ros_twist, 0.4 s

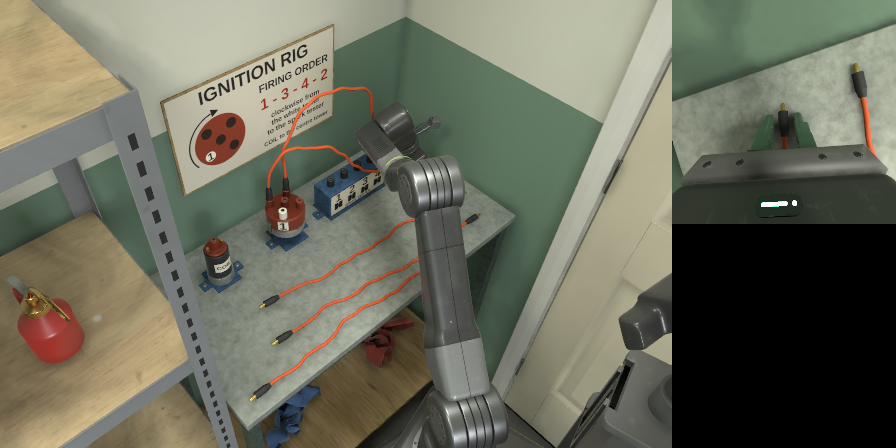R 464 -547 19, -20 -37 -91, -88 47 0, 28. Camera 3 534 1099, 37 -56 -74, -83 -56 1

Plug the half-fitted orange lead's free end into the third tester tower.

twist: {linear: {x: -0.001, y: 0.002, z: -0.001}, angular: {x: 0.00, y: 0.00, z: 0.00}}
gripper: {position: 0.001}
